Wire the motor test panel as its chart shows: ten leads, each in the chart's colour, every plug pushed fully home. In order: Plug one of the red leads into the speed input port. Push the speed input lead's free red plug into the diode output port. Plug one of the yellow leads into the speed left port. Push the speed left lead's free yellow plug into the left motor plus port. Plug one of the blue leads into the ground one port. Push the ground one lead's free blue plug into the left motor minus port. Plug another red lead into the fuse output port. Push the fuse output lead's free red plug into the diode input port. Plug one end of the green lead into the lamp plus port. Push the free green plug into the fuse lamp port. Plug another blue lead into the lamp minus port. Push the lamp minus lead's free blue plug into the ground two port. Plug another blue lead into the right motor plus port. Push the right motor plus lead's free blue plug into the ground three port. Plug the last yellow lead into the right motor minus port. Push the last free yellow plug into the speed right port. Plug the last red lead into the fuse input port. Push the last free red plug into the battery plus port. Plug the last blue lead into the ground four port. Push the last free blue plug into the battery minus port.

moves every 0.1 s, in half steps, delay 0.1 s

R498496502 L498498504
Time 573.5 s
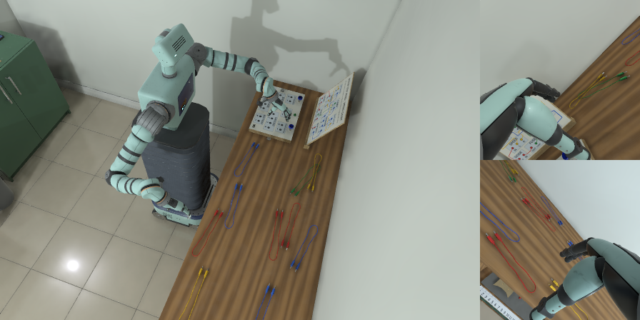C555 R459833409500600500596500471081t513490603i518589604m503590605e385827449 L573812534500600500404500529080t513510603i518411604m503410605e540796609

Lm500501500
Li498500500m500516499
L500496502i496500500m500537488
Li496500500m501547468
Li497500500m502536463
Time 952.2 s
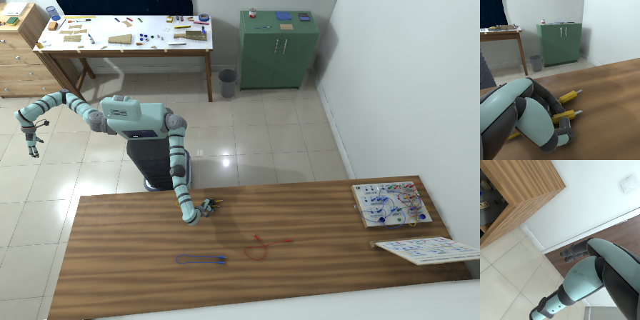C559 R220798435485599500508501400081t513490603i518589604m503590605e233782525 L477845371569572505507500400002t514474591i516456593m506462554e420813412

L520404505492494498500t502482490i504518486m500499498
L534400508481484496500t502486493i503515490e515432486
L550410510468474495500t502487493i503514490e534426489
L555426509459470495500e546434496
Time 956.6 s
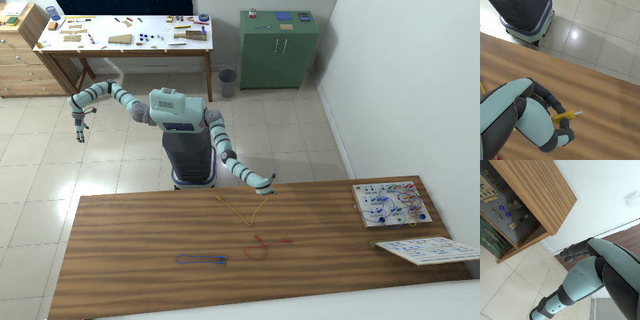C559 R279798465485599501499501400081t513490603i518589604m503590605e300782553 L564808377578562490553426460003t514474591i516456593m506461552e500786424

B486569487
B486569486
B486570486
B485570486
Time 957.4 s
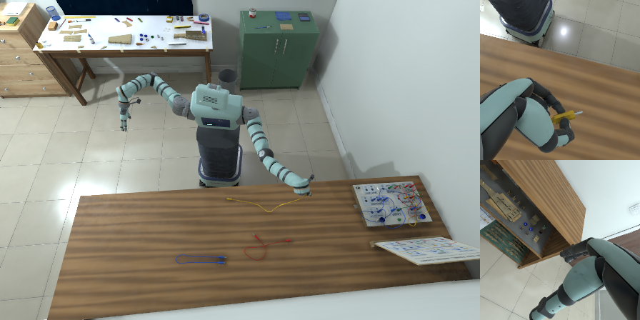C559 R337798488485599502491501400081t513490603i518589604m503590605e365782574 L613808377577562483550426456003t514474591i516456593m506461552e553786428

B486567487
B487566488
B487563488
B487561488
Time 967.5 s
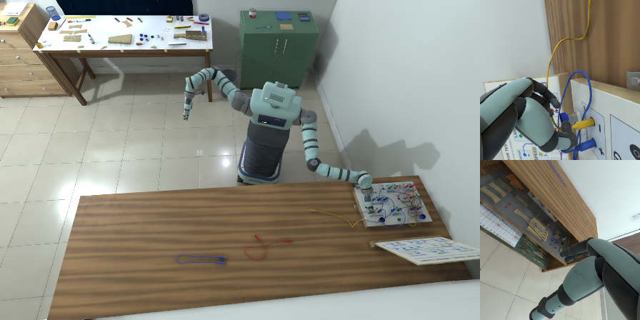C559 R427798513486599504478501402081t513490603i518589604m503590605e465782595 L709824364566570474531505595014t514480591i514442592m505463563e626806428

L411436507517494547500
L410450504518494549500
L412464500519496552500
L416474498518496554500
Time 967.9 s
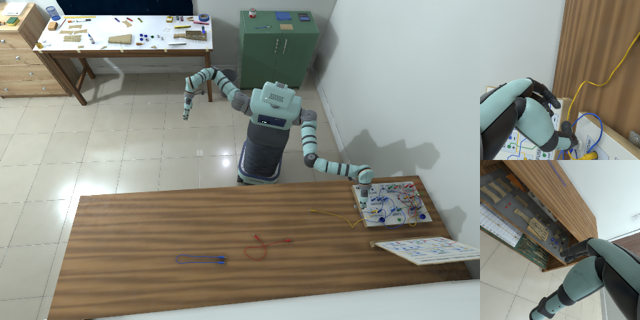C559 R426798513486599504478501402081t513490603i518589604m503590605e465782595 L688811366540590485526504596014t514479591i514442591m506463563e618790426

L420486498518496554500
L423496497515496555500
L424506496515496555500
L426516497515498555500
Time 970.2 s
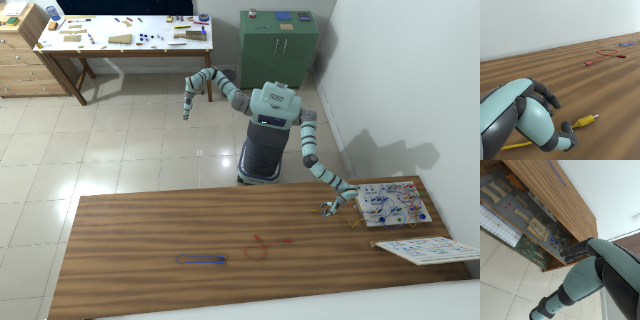C559 R426798513486599504478501402081t513490603i518589604m503590605e465782595 L638837364432572511516500599014t514479591i514442591m506463563e618794426

L457526510500486500500
L456528509500490500500
L465522505
L476520505
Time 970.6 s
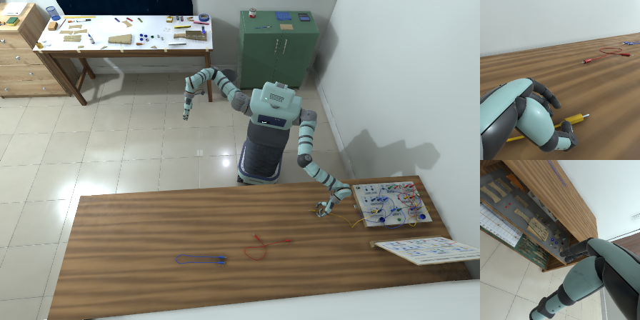C559 R426798513486599504478501402081t513490603i518589604m503590605e465782595 L630841365431572506509500600014t514479591i514442591m506463563e609796428

L486518504
L494512503
L496508502
L499504502
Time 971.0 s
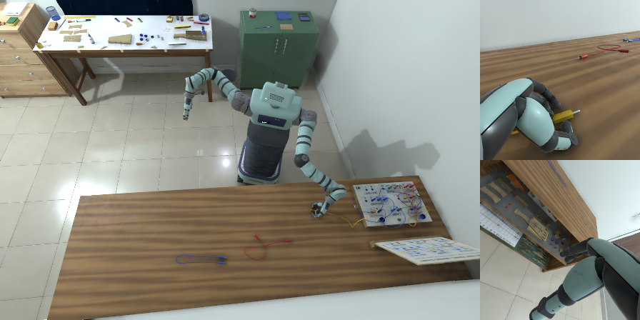C559 R426798513486599504478501402081t513490603i518589604m503590605e465782595 L626846366431572506509500600014t514479591i514442591m506463562e606798429

hold
L502500501
hold
Lt499499500
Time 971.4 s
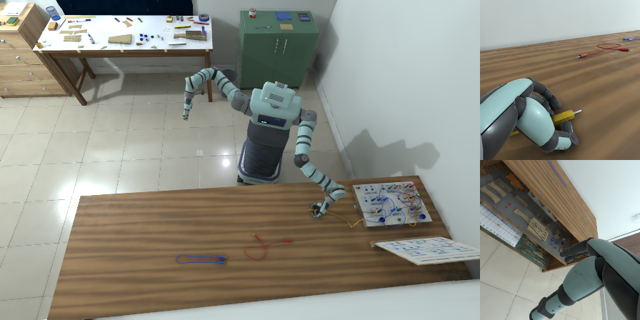C559 R426798513486599504478501402081t513490603i518589604m503590605e465782595 L626846366431572507509500600014t515479591i515442591m506463563e606798429

Lt500497500i500502501
Lt500495500i500505500
hold
Li500505500
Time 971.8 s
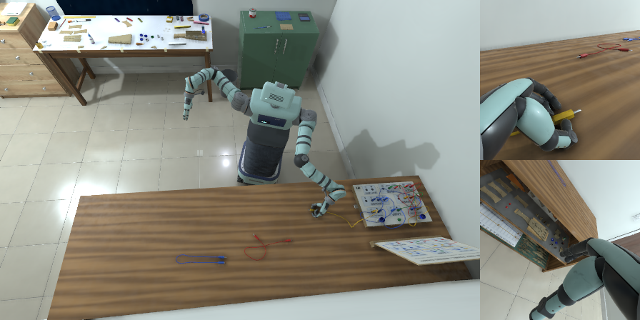C559 R426798513486599504478501402081t513490603i518589604m503590605e465782595 L626846365431572506509500600010t515477591i515445591m506463563e606798429

Lt499502500i500505501
hold
Li501505500
Li501505500
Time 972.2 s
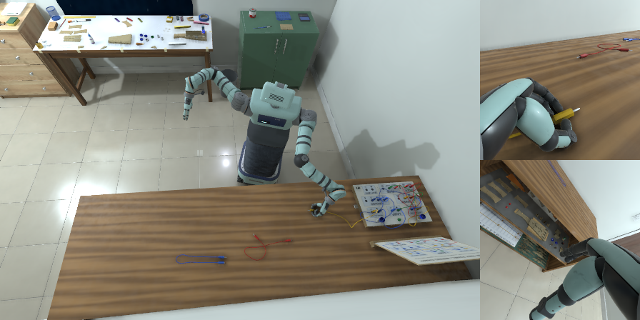C559 R426798513486599504478501402081t513490603i518589604m503590605e465782595 L626846365431572506509500600008t515477591i515450592m506463563e606798429

Li501505500
Li500505500
Lt500496499i501504498m500500499
Lt501487495i502511492m500500497
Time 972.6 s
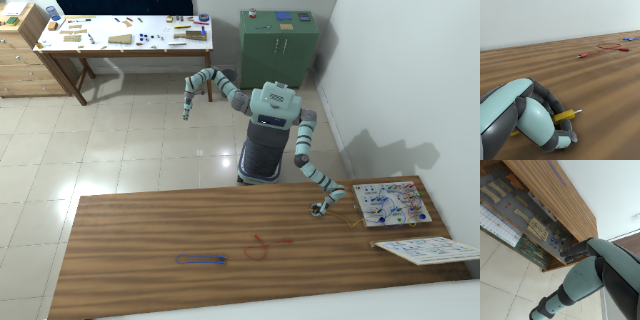C559 R426798513486599504478501402081t513490603i518589604m503590605e465782595 L626846365431572507509500600005t515478590i516455592m506463563e606798429

Lt502479489i504516486
Lt502480489i504517486m500500497
Lm500500497
Lt502480488i505518485
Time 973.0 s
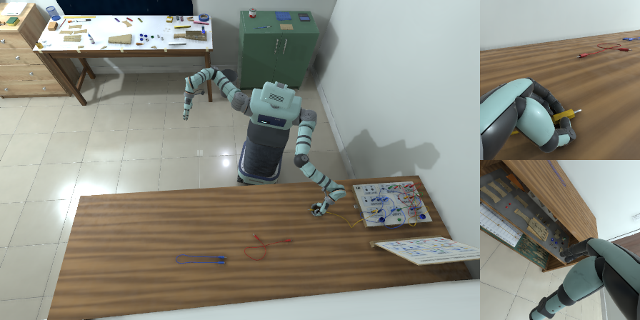C559 R426798513486599504478501402081t513490603i518589604m503590605e465782595 L626846366431572507509500600002t515474590i516455592m506463560e606799429

Li505518484m500500497
hold
hold
L503478502i505519483m500500498
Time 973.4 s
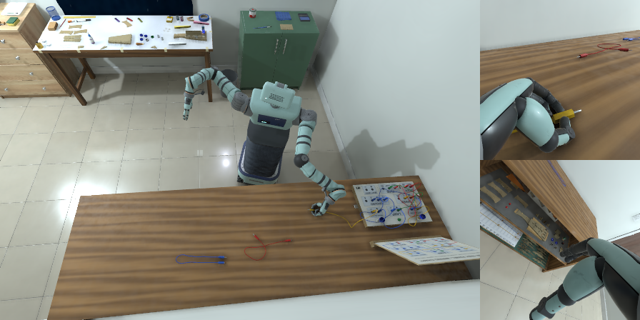C559 R426798513486599504478501402081t513490603i518589604m503590605e465782595 L626846366431572506509500600002t515473590i516455592m506462556e606798429

L508452502
L525422505499500497500t501485491i504517487m500500498
L544402507499500490500t501489493i503513490m500500498e516444493
L566402510498500480500t501491494i503511491m500500498e527442493
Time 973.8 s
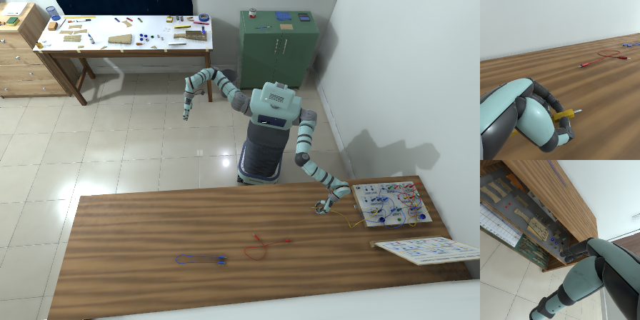C559 R426798513486599504478501402081t513490603i518589604m503590605e465782595 L630834366433574506509500600002t515473590i516455592m506462554e605793428

L584412514497502468500t501489493i503513490m500500498e533450494
L599426516496502463500t501489494
L607440515497500461500
L611452515496500459500t501491495i503512492
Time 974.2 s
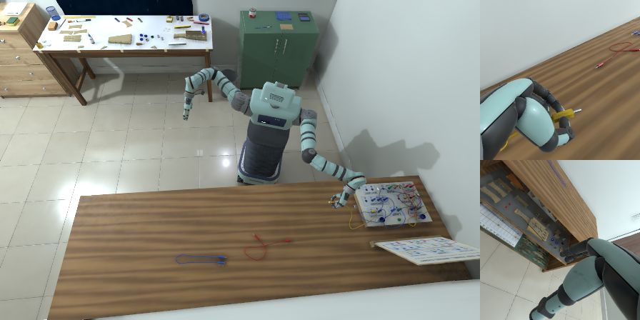C559 R426798513486599504478501402081t513490603i518589604m503590605e465782595 L650816369453588504510500600002t515473590i516455592m506462552e613781427

L615462517496502459500t501489494i503514490
L614470519495502460500t501487492i503515488
L607476518494500462500t502484491i504517487
L587484513496500467500t502482490i504519485
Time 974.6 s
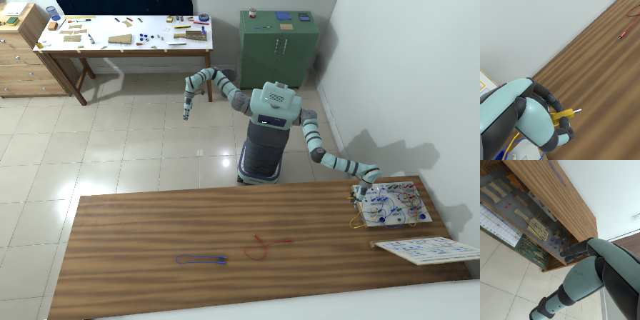C559 R427798513486599504478501402081t513490603i518589604m503590605e465782595 L676809372482598502510500599002t515473590i516455592m506462552e625778426

L561492510497500477500t502481489i504519484
L531496506498500487500
Lt502483489i504518485
Lt501487493i503515489
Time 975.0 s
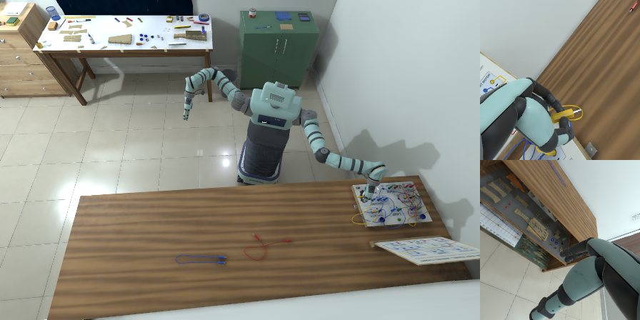C559 R427798513486599504478501402081t513490603i518589604m503590605e465782595 L688808374496600501511500599002t515473590i516455592m506462552e631779427

Lt501492495i502511492m500499499
Lt501494496i502510493
hold
Lm500500501 B498504500
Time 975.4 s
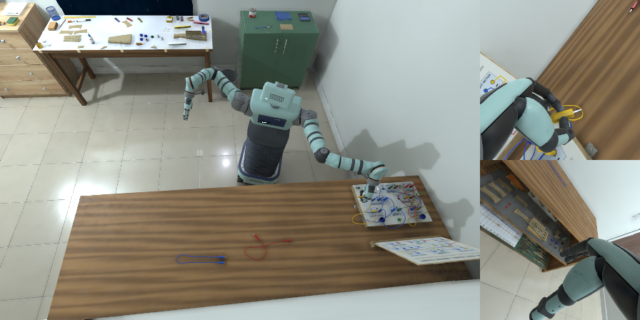C559 R427798513486599504478501402081t513490603i518589604m503590605e465782595 L688808374496600500511500599002t515473590i516454592m506461551e631779427

B494516500
L507498504 B489530500
B486538499
B485539499
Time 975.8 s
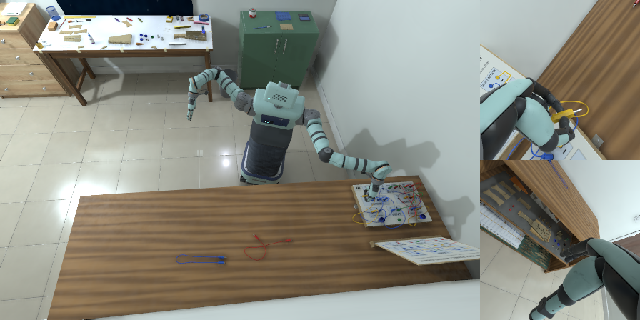C559 R435799514486599504478501402081t513490603i518589604m503590605e473782596 L696807375497600500511500599002t515473590i516455592m506462552e639779428

B488533500
B493519500
hold
hold
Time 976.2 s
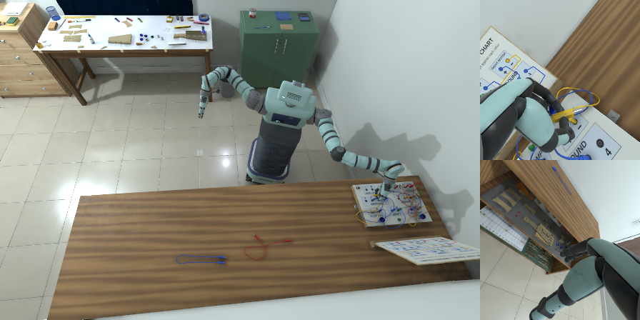C559 R450797517485599504478501402081t513490603i518589604m503590605e487782598 L711809377496600500511500599002t515473590i516455592m506462552e653779430

hold
hold
hold
hold
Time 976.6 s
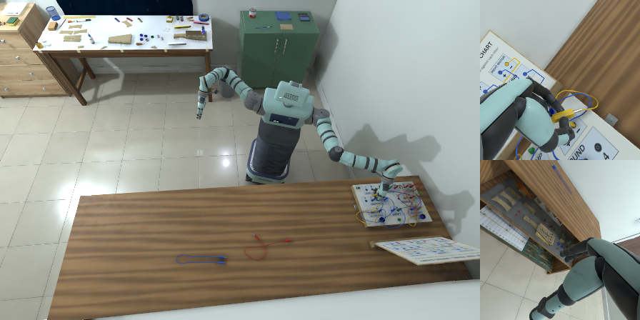C559 R448798517486599504478501402081t513490603i518589604m503590605e487782598 L709808377496600500511500599002t515473590i516455592m506462552e653779430

hold
hold
hold
hold
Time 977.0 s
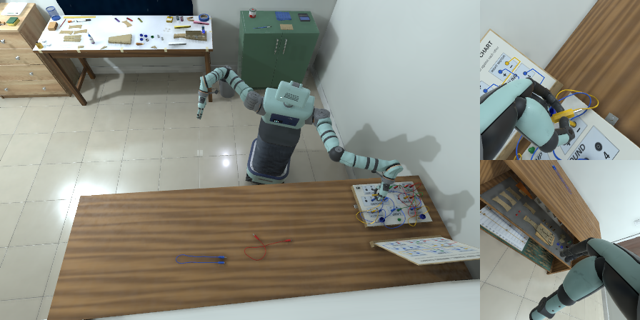C559 R448798516486599504478501402081t513490603i518589604m503590605e487782598 L709808377496600500511500599002t515473590i516455592m506462552e653779430

L522496506500500493500
L546496508498500483500
L572496511496500475500t501492496
L591496515496500467500t501490495i503513491
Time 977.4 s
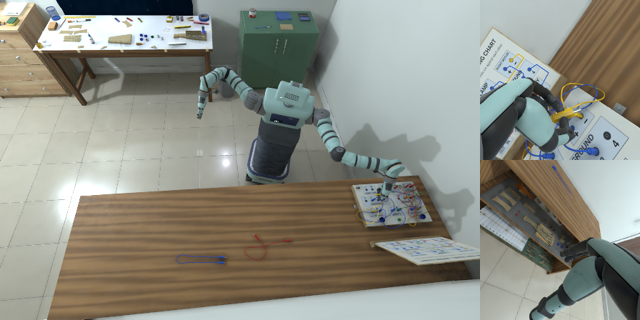C559 R448798517486599504478501402081t513490603i518589604m503590605e487782598 L716807378505600500511500599002t515473590i516455592m506462552e655779430

L598498517496500463500t501487493i503514489
L603504517495502460500t502485492i504516488
L603508517493502459500t502483490i504518486
L601510516494500458500t503481489i505519484
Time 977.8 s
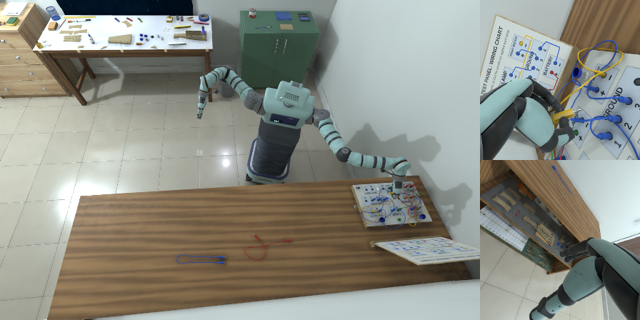C559 R448798517486599504478501402081t513490603i518589604m503590605e487782598 L739808381532595496512500599002t515473590i516455591m506462552e665783432

L599514516495500456500
L597520516494500455500
L582526514493500457500
L564528513493500464500
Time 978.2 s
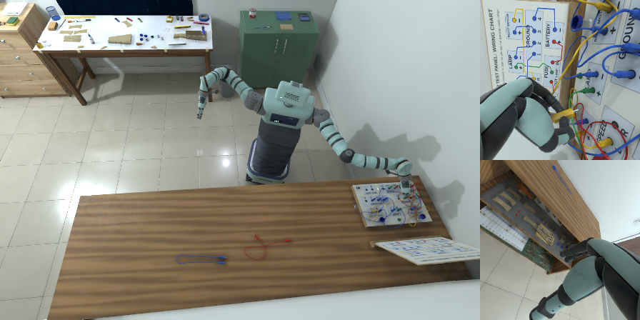C559 R448798517486599504478501402081t513490603i518589604m503590605e487782598 L762812384561579493512499599002t515473590i516455591m506462552e674790434

L541526509496500475500t503478486i505522483
L519520506497500485500
L507510504t503479487i505521484
Lt502482490i504518487m500500499
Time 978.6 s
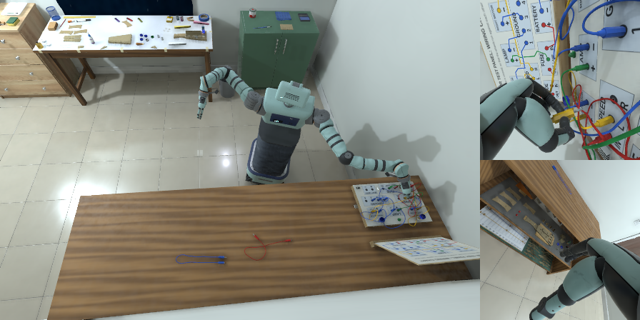C559 R448798517486599504478501402081t513490603i518589604m503590605e487782598 L770817385573568491512500599002t515473591i516455592m506462552e676797435

Lt501486493i503515490
Lt501488494i503513492
hold
Lm500500501
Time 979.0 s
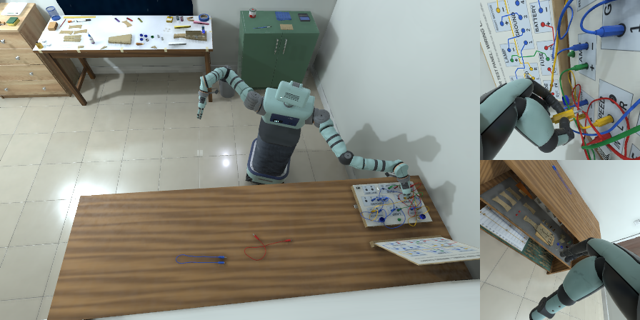C559 R448798517486599504478501402081t513490603i518589604m503590605e487782598 L770817385573568491512500599002t514474591i516455592m506462552e676798436

L499498502
hold
L499496502
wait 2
L497524498496500500500
L492550493492500498500
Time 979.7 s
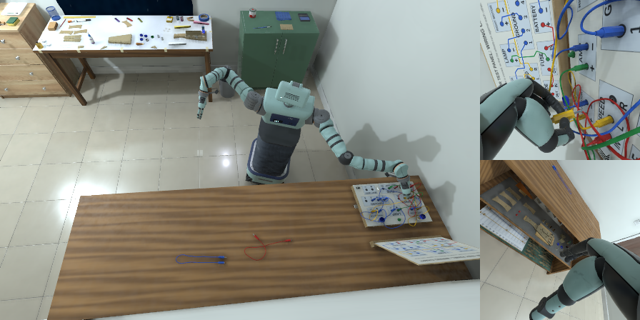C559 R448798517486599504478501402081t513490603i518589604m503590605e487782598 L770817385573568491512500599002t514474591i516456593m506462552e676798435

L493554492494500499500
L495546493
L498530496
L503516502
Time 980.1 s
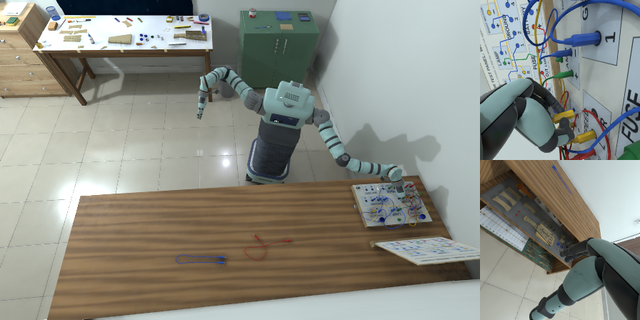C559 R448798516486599504478501402081t513490603i518589604m503590605e487782598 L769829383573567488512504599002t514474591i516456593m506462552e674804436

L511506504
L519500504
L522498506
L524498507
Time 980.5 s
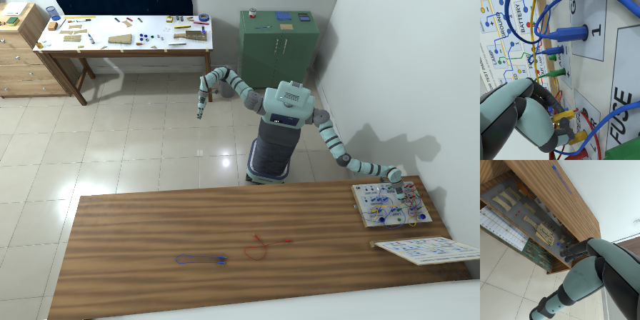C559 R448798517486599504478501402081t513490603i518589604m503590605e487782598 L771832383573567488512504599002t514474591i516456593m506462552e676805437

L524498507
L521494507
L505490507
L487486506
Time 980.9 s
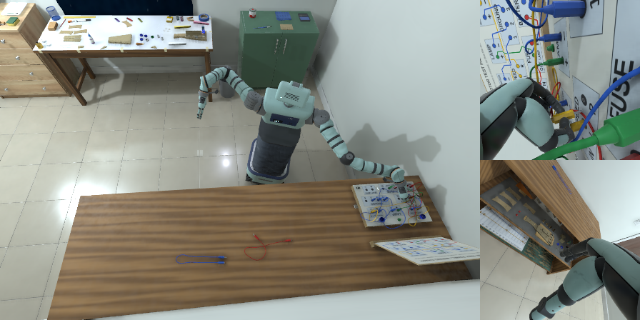C559 R448798517486599504478501402081t513490603i518589604m503590605e487782598 L776832384573567488512504599002t514474591i516456593m506462552e682804439

L471482506
L463478509
L475484507t502486493i503514490
L493492505t502484492i504516489
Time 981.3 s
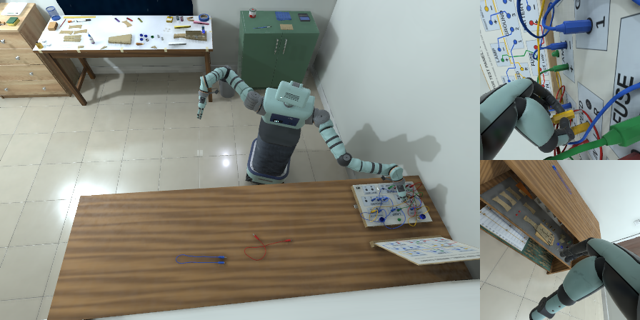C559 R448798516486599504478501402081t513490603i518589604m503590605e487782598 L771829385573567488512504599002t514474591i516456593m506462552e675804436

hold
Lt502487494i503513491
hold
L502502501
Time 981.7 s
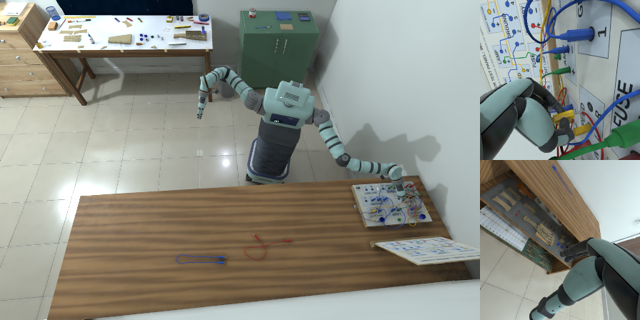C559 R448798517486599504478501402081t513490603i518589604m503590605e487782598 L770828386573567488512504599002t514474591i516456593m506462552e674804436

L503506499497500501500
L504508498
L504508498
L502508501
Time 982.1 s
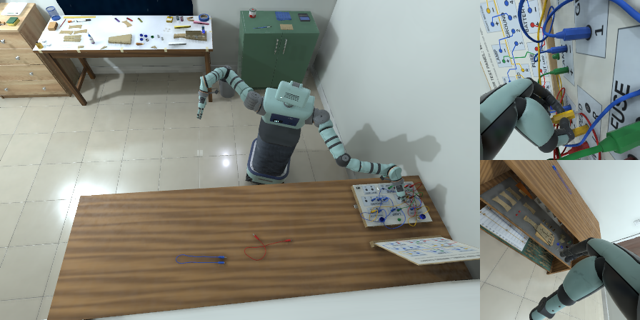C559 R448798517486599504478501402081t513490603i518589604m503590605e487782598 L770830385573567487512505599003t514474591i516456593m506462552e675805436

L501506503
L502504501
L503506499
L500504500
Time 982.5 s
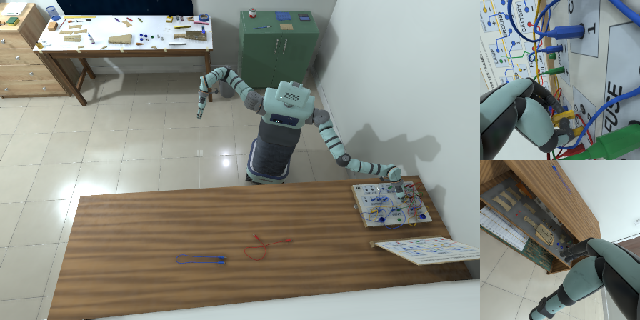C559 R448798517486599504478501402081t513490603i518589604m503590605e487782598 L771832385573567488512505599003t514474591i516456593m506462552e676806437

L496504502t502486493i503514490
L496508502t503483492i504516489
L497508501t503481490i504518486
Lt504479488i505520484
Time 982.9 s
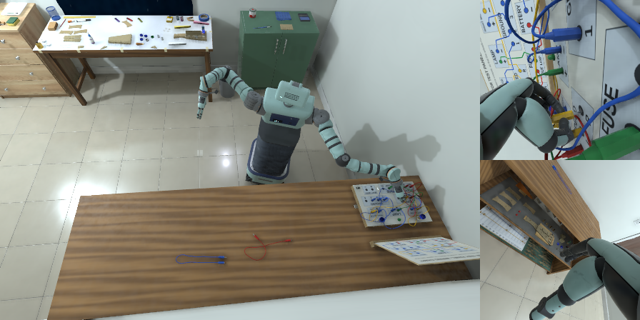C559 R448798517486599504478501402081t513490603i518589604m503590605e487782598 L770832385573567487512505599002t513474591i516455593m506462552e675807437

L502502504t504478487i505521482
Lt505476485i506523480
hold
L502502504i506523479
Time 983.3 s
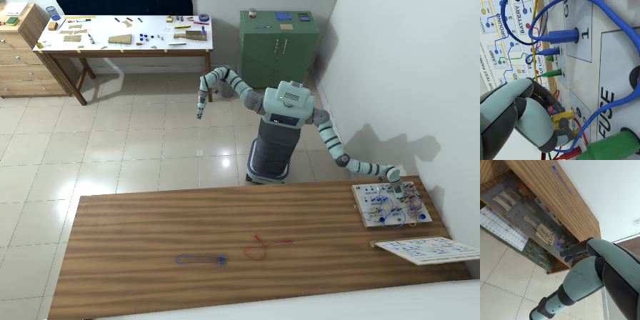C559 R448798517486599504478501402081t513490603i518589604m503590605e487782598 L770833385573567487512505599002t513474591i516455593m506462552e675807437

L501506505
L503512506
L503514506
L503516506
